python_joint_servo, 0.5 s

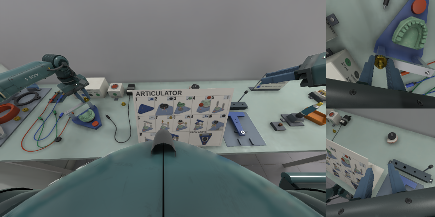R joints 96 99 -81 121 -68 61 -21, 408 -352 318, 53 46 -71, 65 -76 0, 30. L joints 74 58 -81 72 -96 83 -112, 518 432 101, -1 0 -100, -82 57 1, 23. Torso joints 460. Base. Head 0 52. Camera 104 0 541, 62 0 -79, 0 -100 0
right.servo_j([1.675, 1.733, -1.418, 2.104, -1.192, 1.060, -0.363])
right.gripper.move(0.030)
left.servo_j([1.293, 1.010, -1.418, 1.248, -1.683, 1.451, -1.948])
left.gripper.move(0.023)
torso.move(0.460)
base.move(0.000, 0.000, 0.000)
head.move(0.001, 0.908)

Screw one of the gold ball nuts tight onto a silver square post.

right.servo_j([1.674, 1.726, -1.416, 2.102, -1.196, 1.062, -0.357])
left.servo_j([1.306, 0.999, -1.469, 1.224, -1.664, 1.416, -2.232])
left.gripper.move(0.014)
